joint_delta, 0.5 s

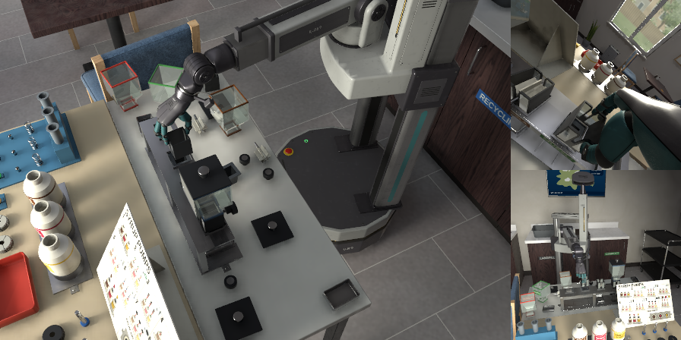R joints -23 88 84 -2 -53 5, 660 277 229, -3 -1 -100, 94 33 -3, 52, tips 16 15 122, 24 83 123, 7 82 123, -8 28 64, -17 31 56. Torso joints 689. Base. Camera 566 1255 1322, -9 -59 -80, -99 16 -1

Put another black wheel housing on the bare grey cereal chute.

R493484505469517548485t501523495i500490500m500487498r500500500l501499501 B500500500
